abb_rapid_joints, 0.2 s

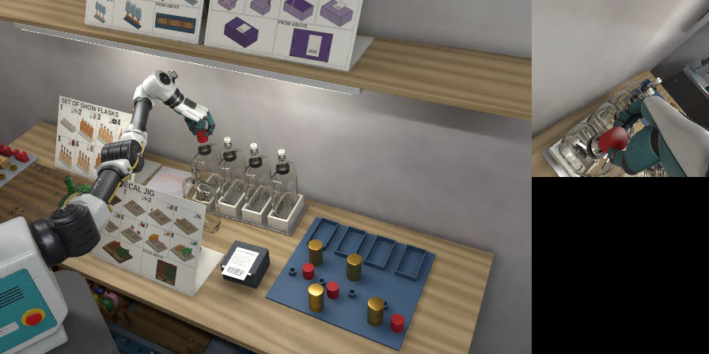R joints 74 38 24 -27 -101 88, 436 -691 307, 0 -1 -100, -63 -77 0, 27, tips 15 25 124, 24 68 125, 7 67 125, -10 42 56, -22 42 51. Torso joints 381. Base. Camera -962 -173 1328, 67 -36 -65, -53 -85 -8
MoveAbsJ [74.0,37.6,23.9,-27.4,-100.6,88.0], vmax, fine, tool0;
g_MoveTo 27.5;
Set_thumb [14.6,25.3,124.2];
Set_index [23.7,68.1,125.0];
Set_middle [6.7,67.4,125.0];
Set_ring [-9.9,42.2,56.2];
Set_little [-21.7,41.7,50.8];
Set_torso [380.7];
Set_base [0.0,0.0,0.0];

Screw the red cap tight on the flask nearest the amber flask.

MoveAbsJ [74.0,37.5,23.8,-27.5,-100.6,88.0], vmax, fine, tool0;
g_MoveTo 12.6;
Set_thumb [16.1,33.8,122.2];
Set_index [23.2,63.6,124.0];
Set_middle [6.2,62.9,124.0];
Set_ring [-10.0,42.4,56.1];
Set_little [-21.2,41.3,51.0];
Set_base [0.1,0.1,0.0];
